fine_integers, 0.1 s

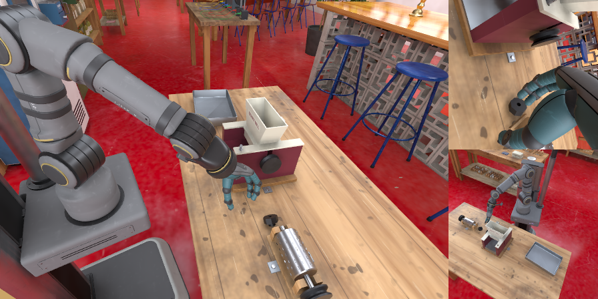R 369 -245 83, -5 -33 -94, 99 12 -9, 48, tips 12 9 104, 18 70 106, 3 70 105. Camera 154 -511 516, 40 65 -64, 87 -49 4
36876,-24499,8283,19230,22096,-4160,4789,1248,934,10416,1798,6979,10564,348,6987,10514

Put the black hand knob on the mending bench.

40240,-26871,7431,20167,19921,-4971,4799,1255,957,10476,1781,6900,10514,303,6912,10549
